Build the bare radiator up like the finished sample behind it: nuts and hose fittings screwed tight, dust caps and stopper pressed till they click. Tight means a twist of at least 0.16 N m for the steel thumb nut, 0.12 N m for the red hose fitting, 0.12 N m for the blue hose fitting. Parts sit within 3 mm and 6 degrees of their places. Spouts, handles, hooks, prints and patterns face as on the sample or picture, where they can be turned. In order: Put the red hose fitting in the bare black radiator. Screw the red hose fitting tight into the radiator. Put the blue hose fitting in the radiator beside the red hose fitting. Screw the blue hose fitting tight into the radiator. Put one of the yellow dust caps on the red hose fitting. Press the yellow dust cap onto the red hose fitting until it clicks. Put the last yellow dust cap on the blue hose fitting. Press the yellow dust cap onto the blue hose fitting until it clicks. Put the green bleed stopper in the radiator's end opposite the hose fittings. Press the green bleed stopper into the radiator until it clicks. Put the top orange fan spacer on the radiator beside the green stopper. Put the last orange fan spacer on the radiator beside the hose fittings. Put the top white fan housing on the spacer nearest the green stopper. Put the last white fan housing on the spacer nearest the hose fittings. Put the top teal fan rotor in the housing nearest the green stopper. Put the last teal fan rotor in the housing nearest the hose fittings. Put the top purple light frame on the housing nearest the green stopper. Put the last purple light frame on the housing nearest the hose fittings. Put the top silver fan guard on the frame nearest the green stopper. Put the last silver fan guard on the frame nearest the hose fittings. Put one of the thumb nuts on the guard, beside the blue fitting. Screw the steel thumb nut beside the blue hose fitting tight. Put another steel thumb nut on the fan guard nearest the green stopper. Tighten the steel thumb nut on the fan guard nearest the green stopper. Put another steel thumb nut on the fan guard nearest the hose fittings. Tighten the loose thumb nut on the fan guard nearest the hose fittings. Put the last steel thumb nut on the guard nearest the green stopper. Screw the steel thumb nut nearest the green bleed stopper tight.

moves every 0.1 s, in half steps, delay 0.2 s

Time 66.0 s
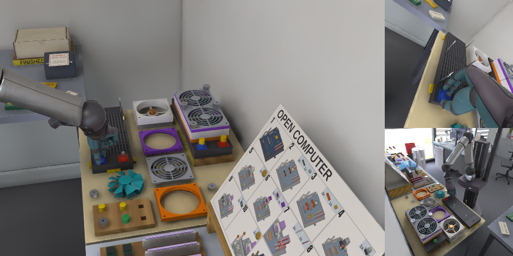C533 R439698518499600500503500600019t515529625i524562626m507563627r490540566l478539560e378597457

R499498498499596498500t502511496r500500497l501501497
R499498498502584499500t501511497i499494499m500494498r500500497
R499498498502566499500i499493498r500500497l501500498
R499498498502558499500r500500497l500500498
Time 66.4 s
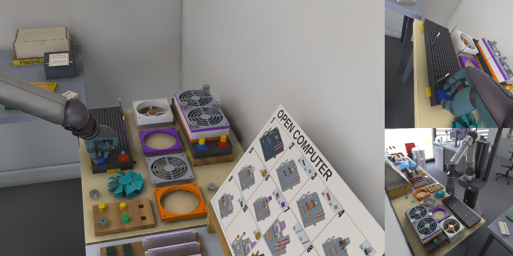C533 R439698518499600499539501592018t515530624i524563625m506564625r490540564l479539557e368595458

R499498498500554500500r500500497l500500498
R499498498500552500500
R499498498500550500500t502511497r500501497l500501498
R499498498502548499500
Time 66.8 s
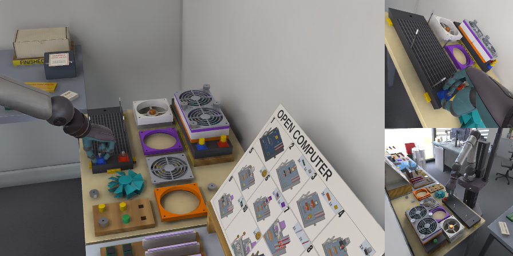C533 R439698518499600499574501568018t515531624i524563625m506564625r490540560l479540554e362594459

R499498498502548499500
R499498498500548500500r500501499l500501498
R499498498500556500500
R499498498500570500500
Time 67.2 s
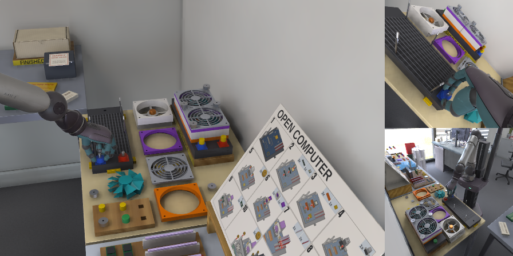C533 R439699518499600500588501548018t514531624i524563625m506564625r490541558l479541552e360594459

R499498498499582498500r499501499
R499498498499598498500
R500498497499606498500e546510553
R499498498499584498500
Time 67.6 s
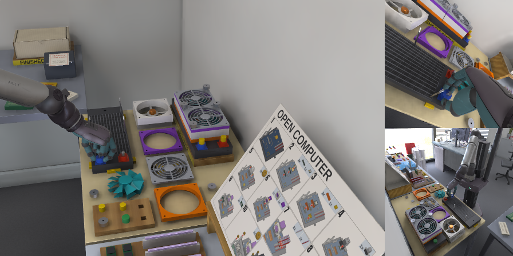C533 R439698518499600500599501511018t515531624i524563625m506564625r490541557l478541551e362594461

R499498498499550498500
hold
hold
hold
